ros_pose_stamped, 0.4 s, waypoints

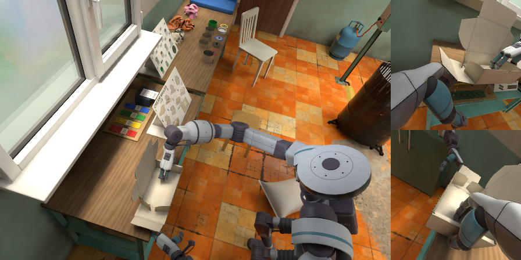R 824 -75 25, 0 -5 -100, 5 100 -5, 52, tips 22 21 154, 30 93 155, 6 95 155. L 697 232 -1, 2 -72 -70, -100 -3 1, 93, tips 21 -1 153, 29 -114 155, 5 -114 154. Base. Camera 629 639 1328, 8 -64 -77, -95 -27 13
right_pose: {position: {x: 0.8244, y: -0.0747, z: 0.0249}, orientation: {x: -0.023, y: -0.999, z: 0.023, w: 0.001}}
right_gripper: {position: 0.0519}
right_thumb: {thumb_x: 0.0216, thumb_y: 0.0214, thumb_z: 0.1536}
right_index: {index_x: 0.0298, index_y: 0.0930, index_z: 0.1548}
right_middle: {middle_x: 0.0060, middle_y: 0.0945, middle_z: 0.1549}
left_pose: {position: {x: 0.6974, y: 0.2316, z: -0.0012}, orientation: {x: 0.663, y: -0.640, z: 0.276, w: 0.272}}
left_gripper: {position: 0.0927}
left_thumb: {thumb_x: 0.0214, thumb_y: -0.0013, thumb_z: 0.1531}
left_index: {index_x: 0.0294, index_y: -0.1144, index_z: 0.1548}
left_middle: {middle_x: 0.0055, middle_y: -0.1143, middle_z: 0.1543}
base: {forward: 0.0000, left: 0.0000, turn_left: 0.000}

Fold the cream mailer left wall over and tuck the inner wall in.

right_pose: {position: {x: 0.8251, y: -0.0753, z: 0.0120}, orientation: {x: -0.025, y: -0.999, z: 0.038, w: -0.001}}
right_gripper: {position: 0.0513}
right_thumb: {thumb_x: 0.0222, thumb_y: 0.0252, thumb_z: 0.1540}
right_index: {index_x: 0.0298, index_y: 0.0996, index_z: 0.1557}
right_middle: {middle_x: 0.0058, middle_y: 0.0941, middle_z: 0.1551}
left_pose: {position: {x: 0.7009, y: 0.2066, z: 0.0345}, orientation: {x: 0.713, y: -0.581, z: 0.313, w: 0.237}}
left_gripper: {position: 0.0929}
left_thumb: {thumb_x: 0.0214, thumb_y: -0.0008, thumb_z: 0.1531}
left_index: {index_x: 0.0308, index_y: -0.1152, index_z: 0.1547}
left_middle: {middle_x: 0.0055, middle_y: -0.1145, middle_z: 0.1543}
base: {forward: -0.0001, left: 0.0001, turn_left: 0.001}
